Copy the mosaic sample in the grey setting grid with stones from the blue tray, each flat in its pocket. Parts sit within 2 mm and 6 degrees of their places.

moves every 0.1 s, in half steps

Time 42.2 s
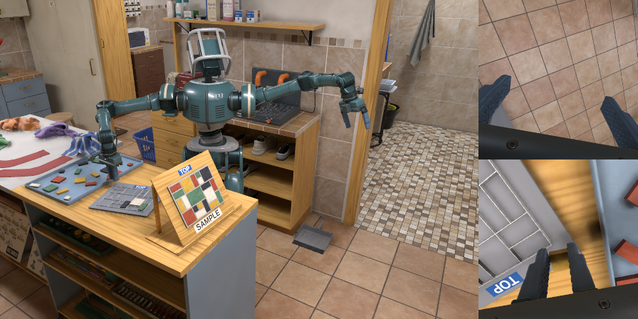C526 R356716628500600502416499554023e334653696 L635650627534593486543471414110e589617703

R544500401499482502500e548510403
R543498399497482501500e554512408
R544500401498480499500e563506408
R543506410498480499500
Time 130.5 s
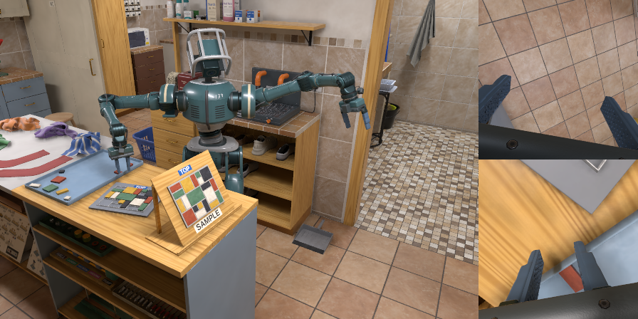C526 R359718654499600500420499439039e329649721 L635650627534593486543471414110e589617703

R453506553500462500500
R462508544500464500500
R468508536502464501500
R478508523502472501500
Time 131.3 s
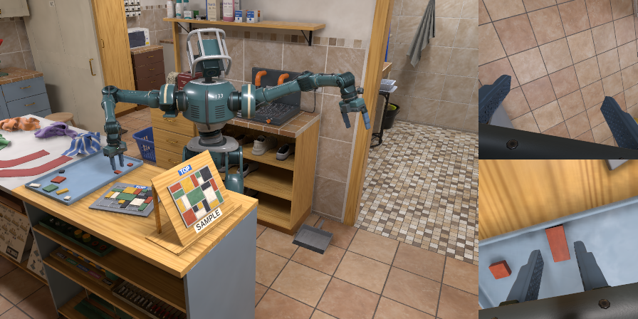C526 R349720665499600500447500415039e330643734 L635650627534593486543471414110e589617703

hold
R500514500
R499526502
R500528500
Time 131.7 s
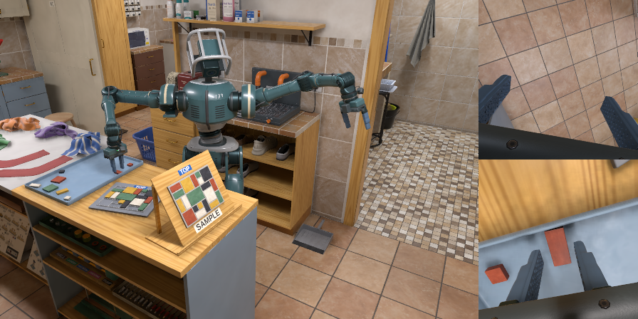C526 R349723665499600501447500415039e330643733 L635650627534593486543471414110e589617703

R500518500
R500512500
R498506499
R498502499
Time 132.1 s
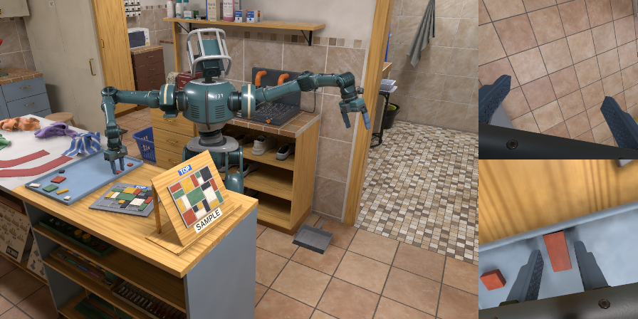C526 R349726665499600501447500415039e329644732 L635650627534593486543471414110e589617703

hold
R500500500500500500480
hold
hold
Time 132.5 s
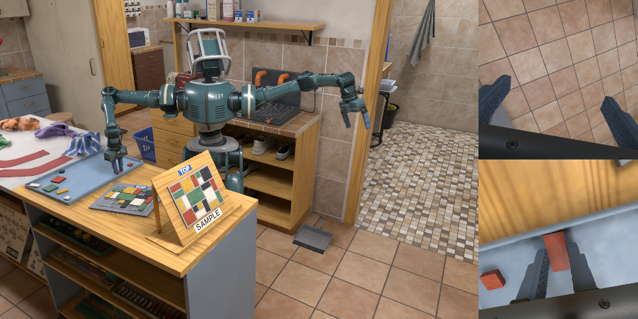C526 R349726665499600501447500415023e329644732 L635650627534593486543471414110e589617703

hold
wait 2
R500492500500500500496
R500482500
R500466500
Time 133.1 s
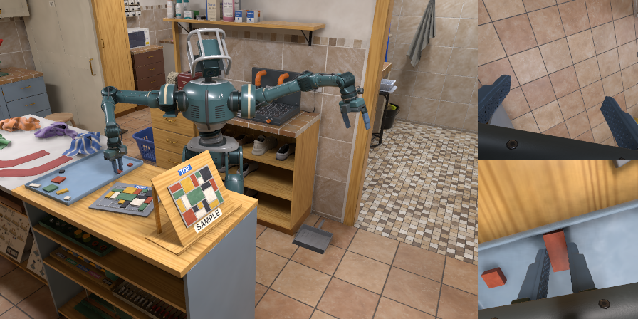C526 R349724665499600501447500415023e330643733 L635650627534593486543471414110e589617703

R503456495
R513454468501494498500
R523464438501490498500
R531480415502486501500
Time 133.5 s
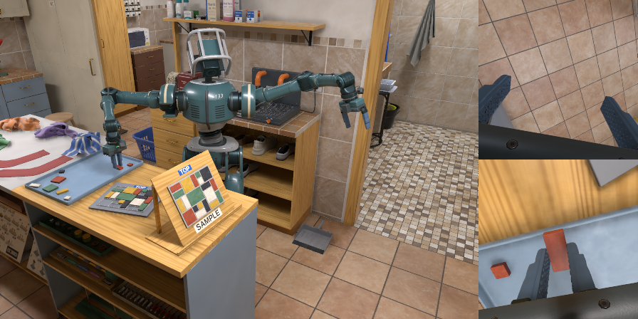C526 R351715659500600501450501413023e329645729 L635650627534593486543471414110e589617703

R535490403500484500500
R536496400500482500500e508536393
R536500400500482500500
R534506405497482501500
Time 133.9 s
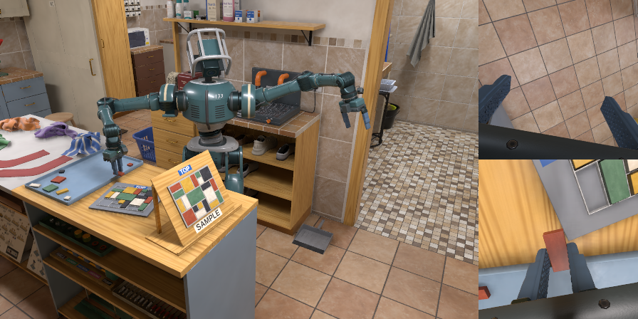C526 R357714641500600502459501409023e331653707 L635650627534593486543471414110e589617703

R530514417497482501500
R522518435497482501500
R518520453500482500500
R509516471500486500500
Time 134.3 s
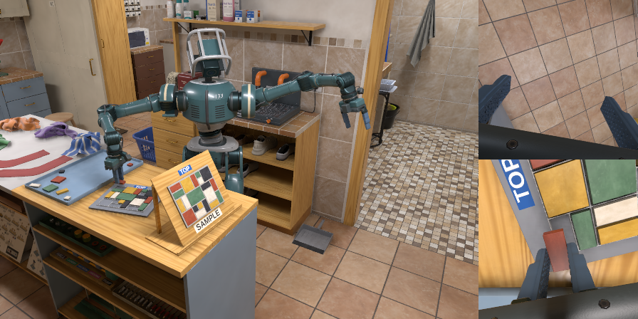C526 R363718625499600501473501404023e336658694 L635650627534593486543471414110e589617703

R505510485498492499500
R503506495498496499500
R501502498
hold
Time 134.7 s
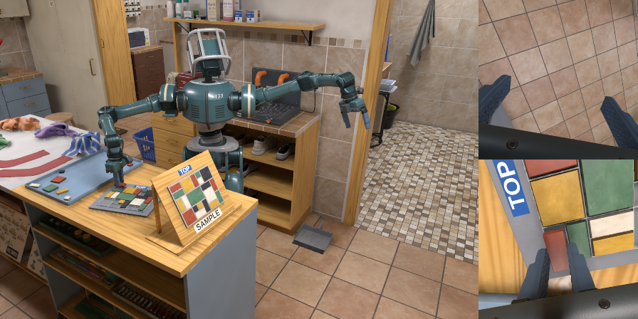C526 R364719622500600501477501403023e337658692 L635650627534593486543471414110e589617703

hold
R502506501
R502512501
R502514501
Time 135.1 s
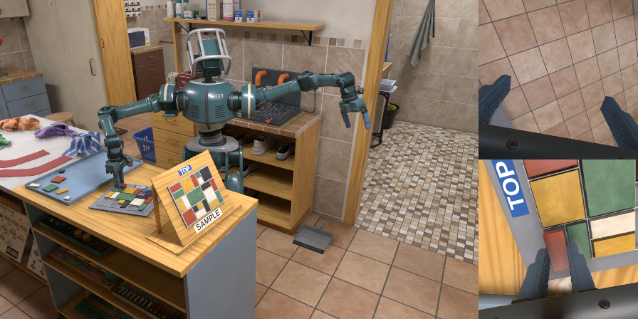C526 R364720622500600501477501403023e337659692 L635650627534593486543471414110e589617703

R500512500
R500510500499500502500
R500510500499500502510
R500506500500500500508
